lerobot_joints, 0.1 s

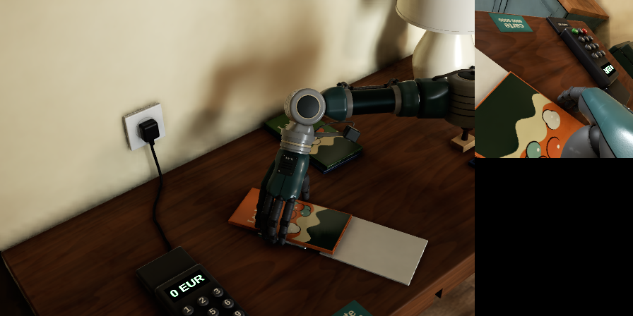R joints 78 43 -74 59 110 -74 -60, 649 -217 914, -3 0 -100, 31 95 -1, 96, tips 15 -20 118, 21 115 118, 4 116 120, -12 116 116, -28 113 96. Torso joints 651. Camera 579 653 1758, 15 -77 -62, -99 -15 -6
{"j1.pos": 78.0, "j2.pos": 42.7, "j3.pos": -73.5, "j4.pos": 59.3, "j5.pos": 110.1, "j6.pos": -73.9, "j7.pos": -60.2, "grip.pos": 100, "thumb_x.pos": 14.9, "thumb_y.pos": -20.1, "thumb_z.pos": 117.9, "index_x.pos": 21.1, "index_y.pos": 115.4, "index_z.pos": 118.3, "middle_x.pos": 4.0, "middle_y.pos": 115.7, "middle_z.pos": 119.8, "ring_x.pos": -12.4, "ring_y.pos": 116.0, "ring_z.pos": 115.9, "little_x.pos": -28.4, "little_y.pos": 112.7, "little_z.pos": 96.3, "t1.pos": 651.0}

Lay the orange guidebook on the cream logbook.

{"j1.pos": 77.6, "j2.pos": 42.7, "j3.pos": -73.4, "j4.pos": 59.2, "j5.pos": 110.0, "j6.pos": -73.6, "j7.pos": -60.5, "grip.pos": 99, "thumb_x.pos": 15.9, "thumb_y.pos": -21.1, "thumb_z.pos": 117.9, "index_x.pos": 21.1, "index_y.pos": 114.4, "index_z.pos": 119.3, "middle_x.pos": 4.1, "middle_y.pos": 115.7, "middle_z.pos": 120.8, "ring_x.pos": -12.5, "ring_y.pos": 115.8, "ring_z.pos": 116.0, "little_x.pos": -28.4, "little_y.pos": 112.7, "little_z.pos": 96.6, "t1.pos": 651.0}
